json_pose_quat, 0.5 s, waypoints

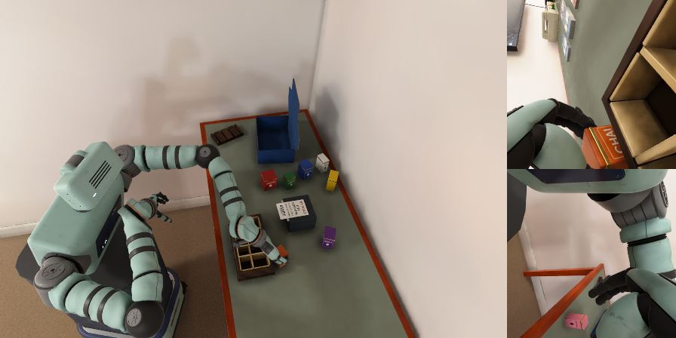R 319 82 987, 45 25 -86, -49 87 0, 70, tips 13 -1 105, 18 81 106, 3 81 105. L 724 64 826, 44 43 -79, -69 72 0, 44, tips 13 -9 105, 20 -66 106, 5 -66 105. Base. Camera 722 -526 1956, -10 65 -75, 99 15 0
{"right": {"position": [0.319, 0.082, 0.987], "rotation": [0.258, -0.245, 0.932, 0.067], "gripper": 0.070, "thumb": [0.013, -0.001, 0.105], "index": [0.018, 0.081, 0.106], "middle": [0.003, 0.081, 0.105]}, "left": {"position": [0.724, 0.064, 0.826], "rotation": [0.300, -0.354, 0.877, 0.123], "gripper": 0.044, "thumb": [0.013, -0.009, 0.105], "index": [0.020, -0.066, 0.106], "middle": [0.005, -0.066, 0.105]}, "base": [0.000, 0.000, 0.000]}

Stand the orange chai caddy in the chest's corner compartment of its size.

{"right": {"thumb": [0.013, -0.002, 0.105], "index": [0.018, 0.080, 0.106]}, "left": {"position": [0.724, 0.064, 0.843], "rotation": [0.301, -0.350, 0.879, 0.122], "gripper": 0.027, "thumb": [0.015, -0.040, 0.097], "index": [0.019, -0.049, 0.102], "middle": [0.004, -0.049, 0.100]}}
